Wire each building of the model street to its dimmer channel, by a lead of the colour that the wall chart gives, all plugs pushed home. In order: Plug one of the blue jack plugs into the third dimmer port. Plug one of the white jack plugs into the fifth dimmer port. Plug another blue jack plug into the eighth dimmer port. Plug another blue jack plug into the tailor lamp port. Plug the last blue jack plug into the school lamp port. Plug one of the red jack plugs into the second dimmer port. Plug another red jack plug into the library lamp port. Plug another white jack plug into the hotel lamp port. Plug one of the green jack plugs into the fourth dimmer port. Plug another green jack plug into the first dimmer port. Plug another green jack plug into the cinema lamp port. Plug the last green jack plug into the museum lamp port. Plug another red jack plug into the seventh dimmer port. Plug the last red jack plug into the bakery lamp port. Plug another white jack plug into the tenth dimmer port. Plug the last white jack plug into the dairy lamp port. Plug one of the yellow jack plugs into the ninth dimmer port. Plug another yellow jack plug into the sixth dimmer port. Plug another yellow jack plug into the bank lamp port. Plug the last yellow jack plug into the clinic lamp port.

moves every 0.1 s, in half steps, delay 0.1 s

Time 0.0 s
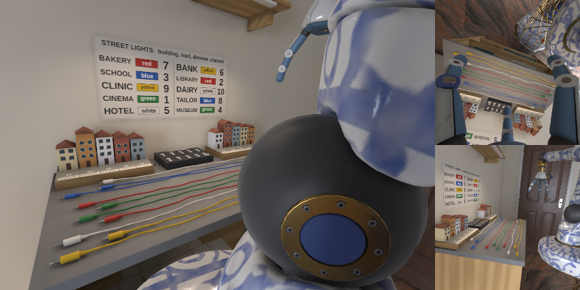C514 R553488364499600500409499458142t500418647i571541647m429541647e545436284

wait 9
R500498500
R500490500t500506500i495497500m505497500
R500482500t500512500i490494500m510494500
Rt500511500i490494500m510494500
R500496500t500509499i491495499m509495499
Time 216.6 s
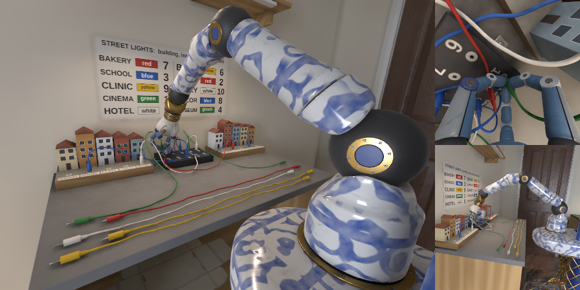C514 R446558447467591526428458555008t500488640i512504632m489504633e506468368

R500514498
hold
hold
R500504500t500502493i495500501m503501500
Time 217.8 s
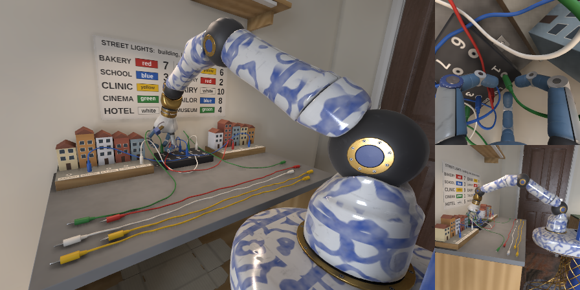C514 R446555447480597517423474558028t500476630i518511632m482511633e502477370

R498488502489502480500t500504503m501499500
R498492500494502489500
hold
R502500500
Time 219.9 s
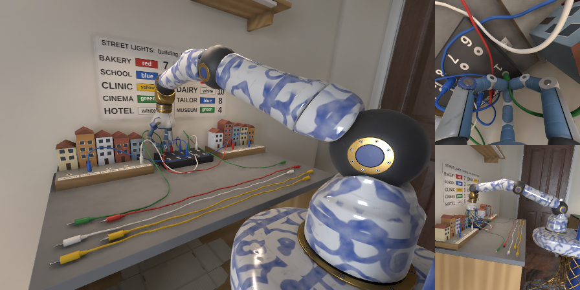C514 R446556447489599512421484559002t500491632i509506632m493505632e500485374

hold
hold
R498516502
hold
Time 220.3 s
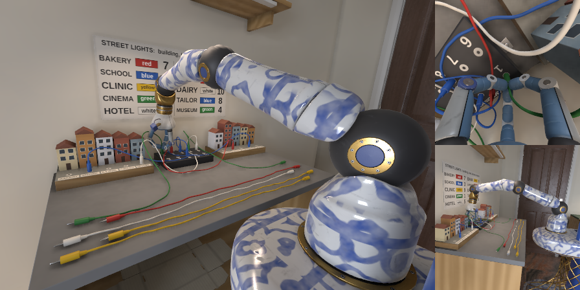C514 R446556447489599512421484559002t500491632i509506632m493505632e500485374

hold
R498510502i479487481
R498504502t500508493i485491487m514491487
R498502500t500496498i499499496m500500496
R498498500t500488501i509505500m489506500
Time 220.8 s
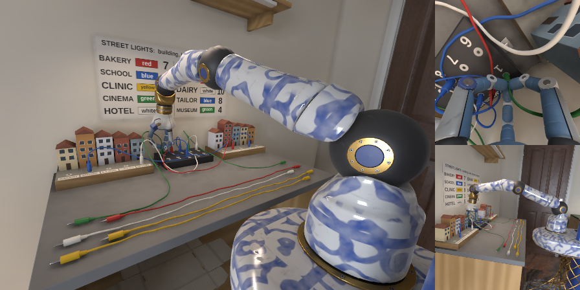C514 R446556447489599511421485560002t500491632i509505632m493504633e500486375

R500490500t500487503i511507501m487508501
R500482500t500490502i512507502m488508502
R500476500t500496500i506504501m494503501
R500466500500502500500i503502500m499501500
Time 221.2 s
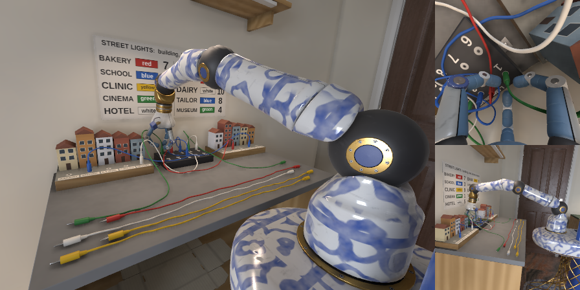C514 R446555447489599511421485559026t500478633i518510632m482510632e500485374

R500442498498508502500
R500422490496514501500i501500500
R496426455491530504500t500501500
R493446415488546508500i499500500
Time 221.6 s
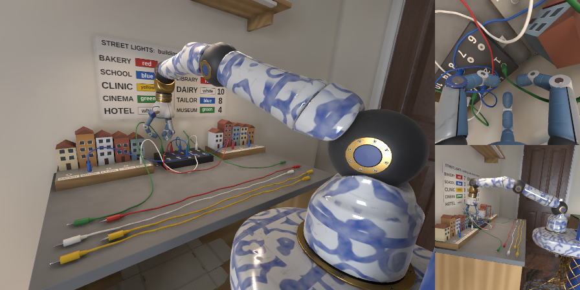C514 R445541445489599510426485566030t500477632i521512632m481511633e502480372

R489470390484554509500i498499500e496406410
R489490382482558509500
R489500384481560507500
R489500380481560505500
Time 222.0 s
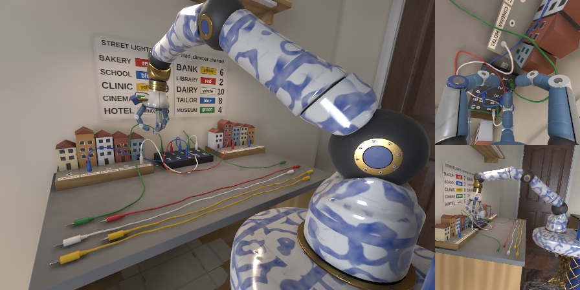C514 R443536422485599504460490591028t500478632i519511632m481511633e502461353

R489498380479560504500
R487500382479558504500
R487504382479558502500
R489510384478558500500
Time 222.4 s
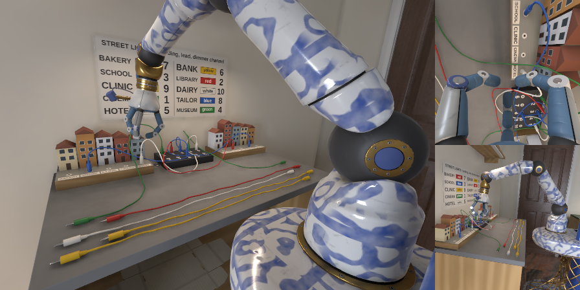C514 R440536397482598498503503600028t500478632i519511632m481511633e505452338

R487520384478560500500
R488532386478558500500
R488544386478556500500e501492449
R489554390478554498500
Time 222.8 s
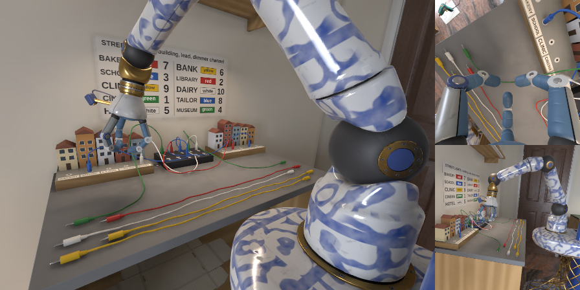C514 R438540375479597492540516590028t500478632i519511632m481511633e507448329

R489558403480550496500
R491556415480544496500
R494546434484534499500
R496536453490524500500
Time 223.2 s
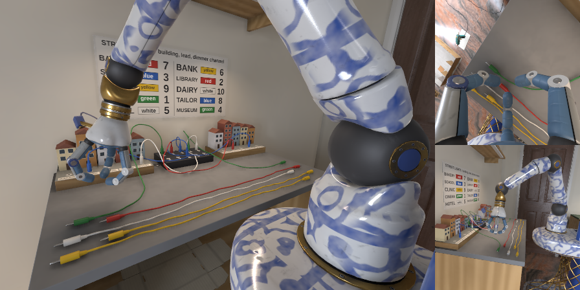C514 R436552353477596485571527566028t500478632i519511632m481511633e505449321

R497522471494514499500
R499512484496508499500
R499504494
hold
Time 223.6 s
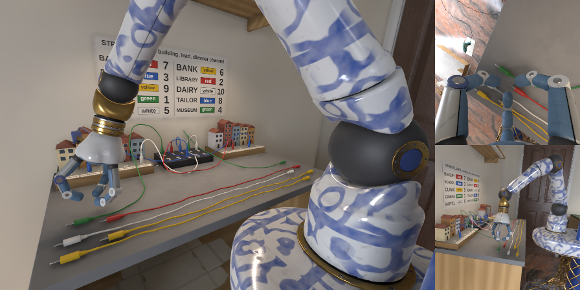C514 R435558346476596483579529554028t500478632i519511632m481511633e504450318

hold
hold
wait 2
R494510497
R489522492
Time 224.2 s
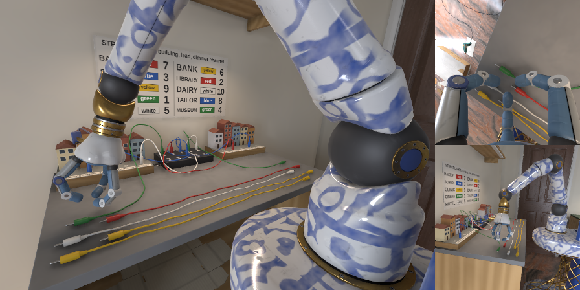C514 R435558345476595483579530554028t500478632i519511632m481511633e504450318

R484534489
R482540487500498500500
R488536490
R493528495
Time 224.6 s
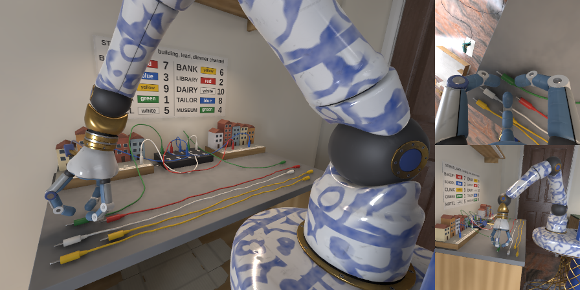C514 R431567343476596483578529555028t500478632i519511632m481511633e498455318

R496520497
R498514500
hold
hold
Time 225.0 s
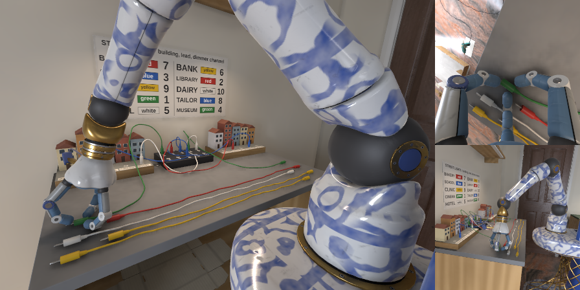C514 R431569343476596483578529555027t500478632i519510632m481511632e497456319

R500504500
Ri500501501m500501501
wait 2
R500502500500502500500t500505500i496499501m503499501
hold
Ri496498501m504498501
Rt500499500i496498500m504498500
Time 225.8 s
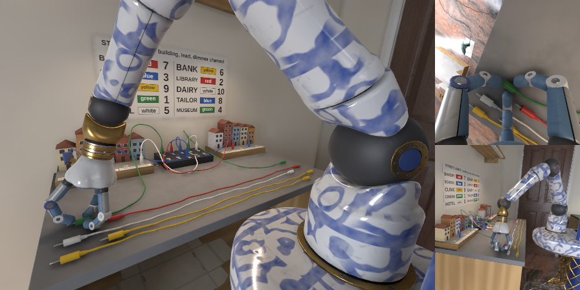C514 R431569343476596483579529554021t500482632i516509632m483509632e497456319

Ri496498500m504498500
Ri496498500m504498500
Ri496498500m504498500
R500500500t500502499i497498498m503499498
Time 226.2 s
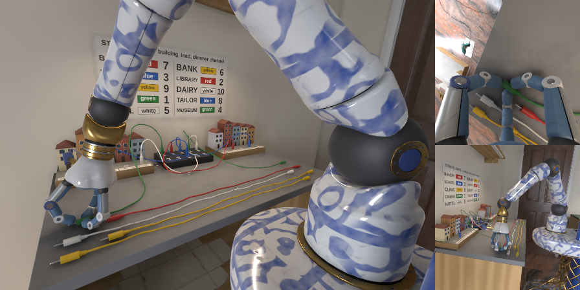C514 R431569343476596483579529554016t500481632i512507633m487507632e497456319

R500494500t500509495i489494491m511494492
R500486500t500515491i482490484m518491485
R502476500t500514491i481490483m519490483
R500468500
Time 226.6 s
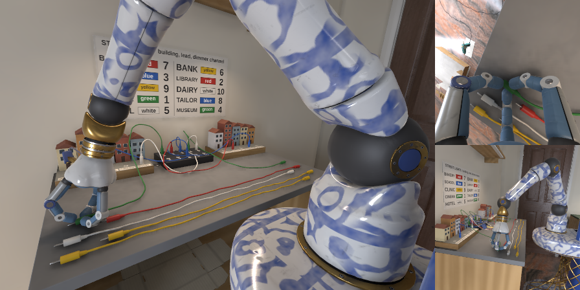C514 R431568343476596483579529554011t500484631i511505631m488506631e498455318

R500466500
R500470500
R500478500i481491484
R500484500
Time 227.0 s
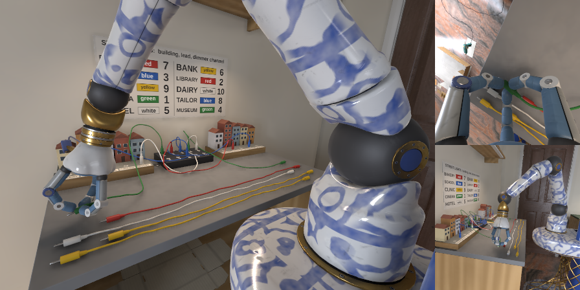C514 R431561343476596483579530554010t500485631i511505631m488506631e501452317

R500492500
hold
hold
Rt500506504m519491484
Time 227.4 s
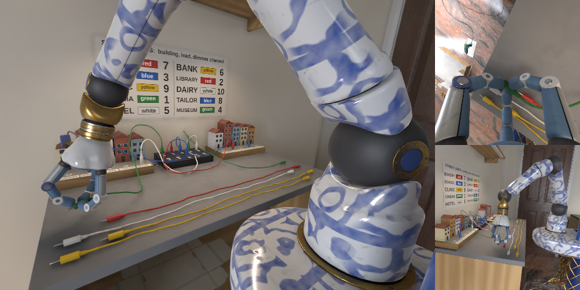C514 R431560343476596483579529554010t500485631i511505631m488506631e501452317

Rt500507507i484493488m515493489
hold
Rt500507502i484495487
Rt500506500
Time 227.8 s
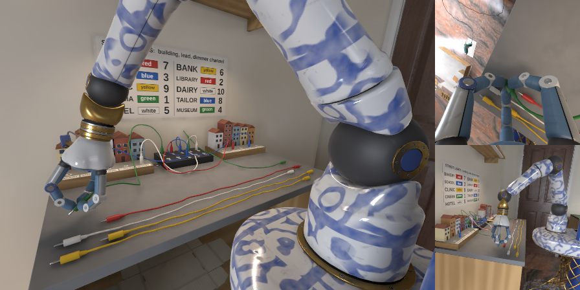C514 R431560343476596483579529554008t500488639i511504632m488504632e501452317

Rt500506498m516495488
Rm516496488
hold
hold
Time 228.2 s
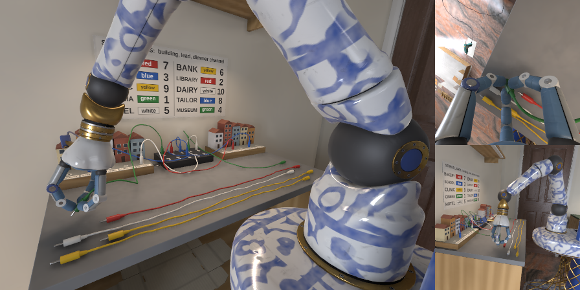C514 R431560343476596483579529554008t500488640i511504632m488504632e501452317

R500488510504494501500
R498472522510486502500
R496450542518474503500e513490498
R495432562524462504500
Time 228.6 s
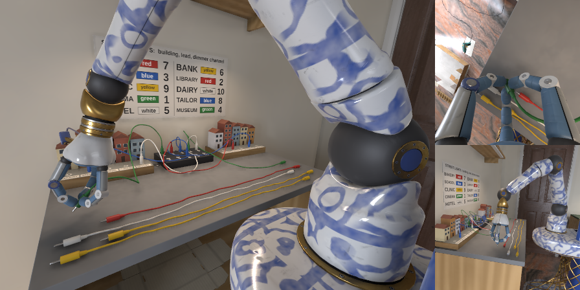C514 R431557345476596485576528559008t500489640i511504632m488504632e502451318

R494424578530452503500
R493430586532446502500
R492444588535444500500
R491458592535444498500
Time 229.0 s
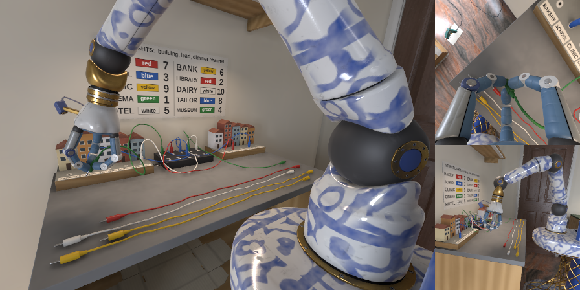C514 R429542361476597497551515585008t500489640i511504632m488504632e505449320

R491476592533444496500
R491488592534444494500
R491494592534444494500
R491498592534444492500
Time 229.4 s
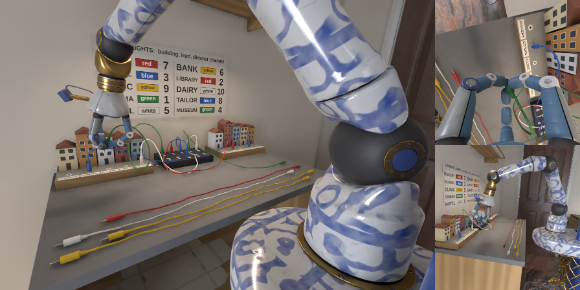C514 R427536381477597511511492599008t500489640i511504632m488504632e503451327

R491500592535444488500
R492506588535446488500
R494532578531452487500
R495556560526460489500
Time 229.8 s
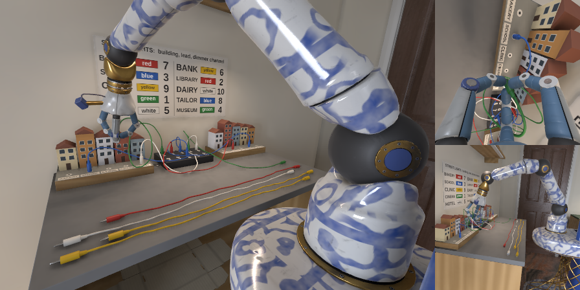C514 R425537403477594526465467587008t500489640i511504632m488504632e499457337

R496568534518474491500
R498562510509486496500
R500542500504494499500e487514496
R500522500
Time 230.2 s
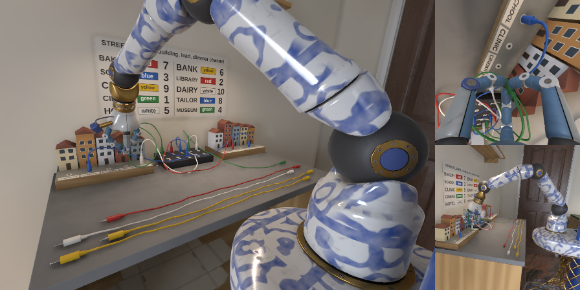C514 R425549410478592532448461576008t500489640i511504632m488504632e495461339

R500510498
hold
hold
hold
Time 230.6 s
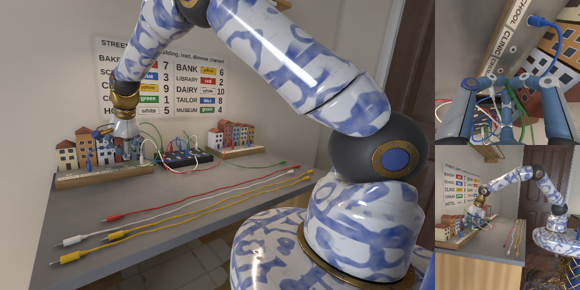C514 R425552409478592533448460576008t500489640i511504632m488504632e494462338

hold
R500502498
R501506496498500500500
R499512492496500497500
R499516492496500497500
R500516498
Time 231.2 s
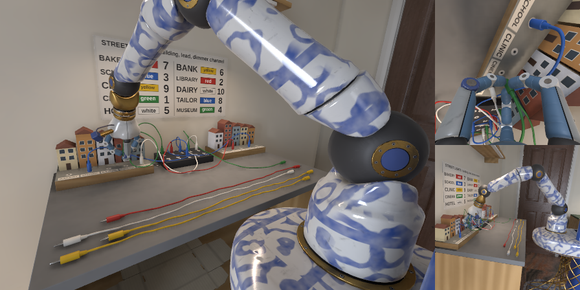C514 R425554409478592532448462576008t500489640i511504632m488504632e494463339

R503512507
R503510509
R501508506
R501508504
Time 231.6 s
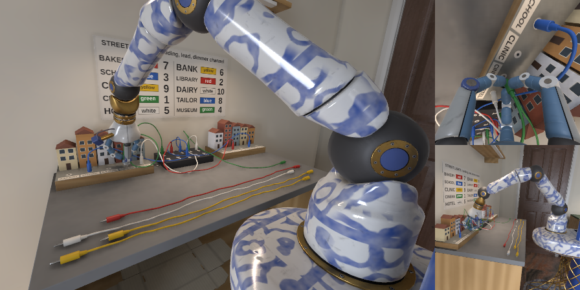C514 R425556409479593531447463576008t500489640i511504632m488504632e493464340

R502508502
R500510500
R500512500
R500512500
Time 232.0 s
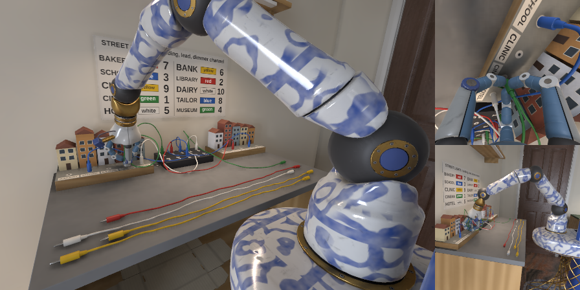C514 R425558410479593531447462576008t500489640i511504632m488505632e492465340

R500512498
hold
hold
R500506500
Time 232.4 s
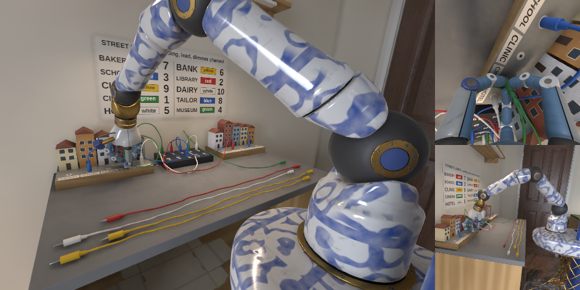C514 R425559410479593531447462576008t500489640i511504632m488505631e492465340

hold
Rt500502492i497501501m504500501
R500502500t500495492i502504501m499503501
R500496500t500489491i507507501m494506501
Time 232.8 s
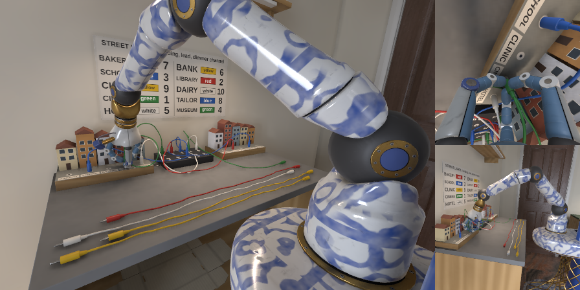C514 R425559410479593531447462576008t500489639i511504632m488505632e492465340

Rt500489496i508508500m494507500
R500496500498500498500t500495500i506505500m494506500
R502494502492498497500t500500502i502501500m498502500
R499488504485498493500t500501502i500499500m500499500
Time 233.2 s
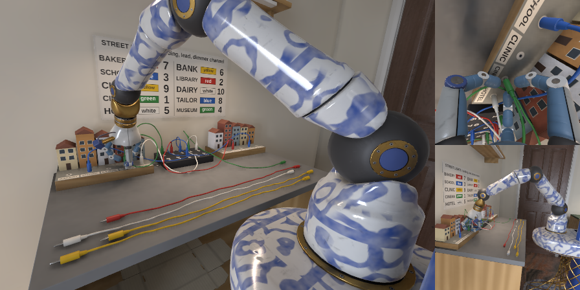C514 R425559410479593531447463576026t500479630i518512633m482511632e492465340

R499482506477500490500i499498500
R499480504472500487500
R499482504475500489500
R499486504481500492500
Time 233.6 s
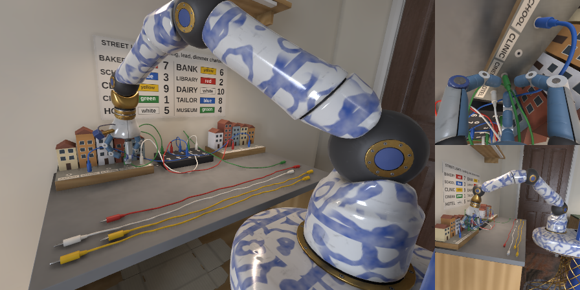C514 R425556410486598516445479580025t500480632i518510633m482511632e492469348

R500492502489500494500
R502498502494498497500
hold
hold
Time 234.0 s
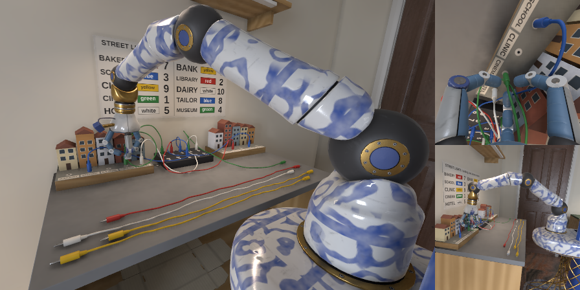C514 R425554410490599507443489581025t500480632i518510633m482510632e491474353

R500498500500502500500t500502500i498499500m502499500
R498500500t500504500i496498500m504497500
Rt500504500i496498500
Rt500504500i496498500m504497500
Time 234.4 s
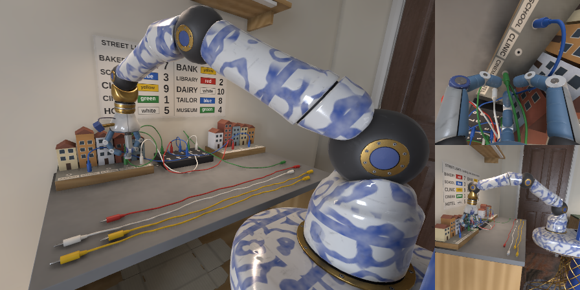C514 R425554410490599507444489582021t500482632i516509633m484510632e491474353

Rt500504500i496497500m504498500
R500502500t500504500i496497500m504498500
R500504500t500504500i495497500m504498500
R500504500t500504500i495498500m504498500
